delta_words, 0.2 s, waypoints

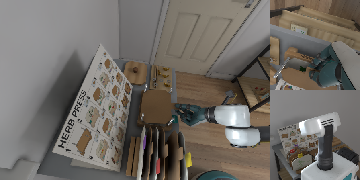R 238 528 301, -80 27 54, 27 96 -9, 0, tips 14 39 124, 23 52 126, 5 53 125, -10 43 55, -22 42 51. Base. Camera 608, 6 80 59, 100 -8 0

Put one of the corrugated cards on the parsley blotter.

R right 2 down 16 tipaway 0t502520492i498488495m500492495r500500500l501499501 B500500500
